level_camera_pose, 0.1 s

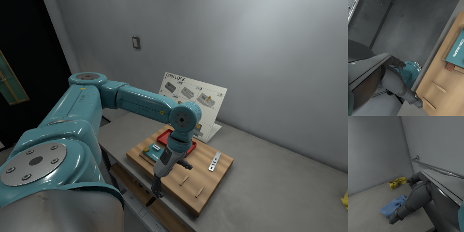R 443 344 -104, -16 53 83, 97 -6 22, 96, tips 15 -12 123, 21 106 124, 4 106 125. L 3 425 285, 33 94 8, 80 -32 51, 96, tips 15 12 123, 21 -106 124, 4 -106 125. Base. Head 55 34. Camera 570, 0 55 83, 100 0 0
R611586224484553583597494522096t500500500i500500500m500500500 L501606321533594508580468551096t500500500i500500500m500500500 B500500500 E500500

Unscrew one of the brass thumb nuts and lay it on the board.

L498605333526591531583462541096 E499500
